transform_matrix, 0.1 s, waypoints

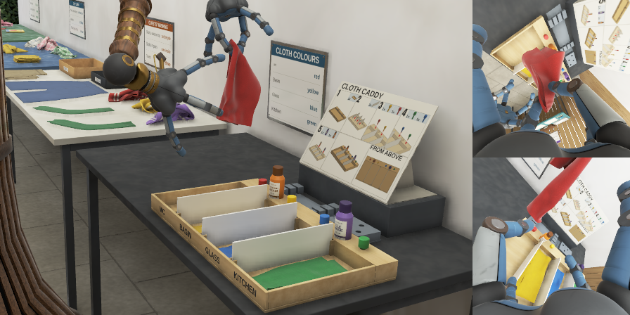R 624 -98 1147, 72 55 -42, 60 -80 -1, 100, tips 0 -60 179, 140 0 161, 0 60 179, -140 0 161. L 704 72 1281, 30 -28 -91, 68 73 0, 0, tips 0 5 175, 138 0 162, 0 -14 178, -138 0 161. Base. Camera 757 -1816 1521, -2 96 -29, 100 4 3
right matrix: 0.345 0.604 0.719 0.624 0.246 -0.797 0.551 -0.098 0.906 -0.013 -0.423 1.147; gripper: 0.100; thumb: 0.000 -0.060 0.179; index: 0.140 0.000 0.161; middle: 0.000 0.060 0.179; ring: -0.140 0.000 0.161
left matrix: -0.664 0.684 0.303 0.704 0.622 0.730 -0.284 0.072 -0.416 0.000 -0.910 1.281; gripper: 0.000; thumb: 0.000 0.005 0.175; index: 0.138 0.000 0.162; middle: 0.000 -0.014 0.178; ring: -0.138 0.000 0.161
base: 0.000 0.000 0.000

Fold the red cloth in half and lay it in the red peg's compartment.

right matrix: 0.296 0.621 0.725 0.623 0.205 -0.783 0.587 -0.091 0.933 -0.025 -0.359 1.143; thumb: 0.000 -0.059 0.179
left matrix: -0.658 0.691 0.300 0.706 0.628 0.723 -0.287 0.072 -0.415 -0.001 -0.910 1.282; thumb: 0.000 -0.003 0.170; index: 0.140 0.000 0.160; middle: 0.000 0.000 0.170; ring: -0.140 0.000 0.160
base: 0.000 -0.001 0.000
